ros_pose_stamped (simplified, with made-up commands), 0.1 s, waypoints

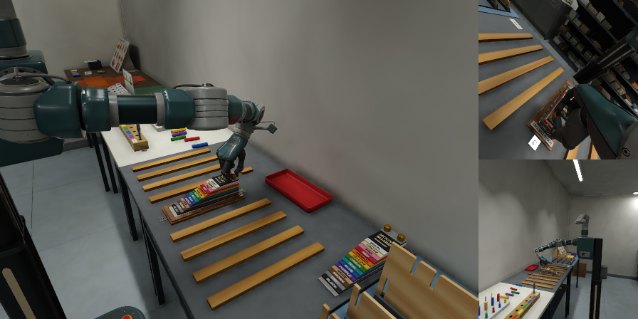R 544 -95 86, -1 -1 -100, -97 -26 1, 4, tips 16 33 106, 18 59 108, 7 45 63, -10 42 56, -22 41 51. Base. Camera 119 -808 598, 47 75 -47, 85 -53 0
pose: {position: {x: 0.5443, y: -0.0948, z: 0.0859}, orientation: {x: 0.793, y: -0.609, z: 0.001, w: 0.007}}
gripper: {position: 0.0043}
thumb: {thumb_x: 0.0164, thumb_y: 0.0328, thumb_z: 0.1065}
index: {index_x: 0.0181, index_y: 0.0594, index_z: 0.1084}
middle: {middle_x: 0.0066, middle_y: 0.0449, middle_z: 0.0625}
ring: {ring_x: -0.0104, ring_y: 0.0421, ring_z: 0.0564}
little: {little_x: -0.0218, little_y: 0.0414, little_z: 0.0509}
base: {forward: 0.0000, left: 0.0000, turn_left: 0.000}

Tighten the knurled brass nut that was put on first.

pose: {position: {x: 0.5443, y: -0.0954, z: 0.0844}, orientation: {x: 0.676, y: -0.737, z: -0.001, w: 0.005}}
gripper: {position: 0.0000}
thumb: {thumb_x: 0.0194, thumb_y: 0.0494, thumb_z: 0.0972}
index: {index_x: 0.0221, index_y: 0.0422, index_z: 0.0971}
middle: {middle_x: 0.0066, middle_y: 0.0450, middle_z: 0.0626}
ring: {ring_x: -0.0097, ring_y: 0.0414, ring_z: 0.0568}
little: {little_x: -0.0214, little_y: 0.0415, little_z: 0.0508}
base: {forward: -0.0001, left: 0.0006, turn_left: 0.000}
